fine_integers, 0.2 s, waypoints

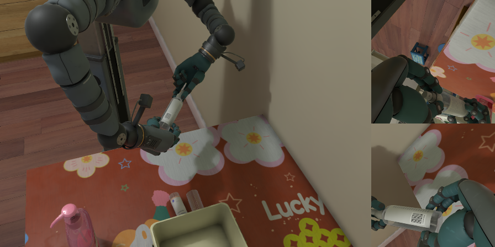R 236 -273 834, -19 88 -43, 87 -6 -50, 27, tips 14 25 124, 24 68 125, 5 67 125, -10 43 56, -22 42 51. L 255 -167 850, -16 -97 -19, 62 -25 74, 11, tips 15 -34 124, 23 -58 125, 6 -62 125, -10 -43 56, -22 -42 51. Camera 454 -851 1490, -18 66 -73, 96 27 0
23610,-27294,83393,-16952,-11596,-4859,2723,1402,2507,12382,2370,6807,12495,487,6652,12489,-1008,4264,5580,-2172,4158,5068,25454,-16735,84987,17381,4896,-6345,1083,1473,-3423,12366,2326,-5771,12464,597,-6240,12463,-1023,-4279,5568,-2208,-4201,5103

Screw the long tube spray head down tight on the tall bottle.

23622,-27390,83337,-16992,-11575,-4874,1284,2150,6594,10488,2037,4511,11594,511,4748,11534,-1024,4288,5548,-2131,4157,5069,25424,-16729,84947,17589,3387,-5196,0,1471,-5818,11372,2138,-4722,12054,561,-4837,11767,-1052,-4217,5579,-2169,-4206,5125
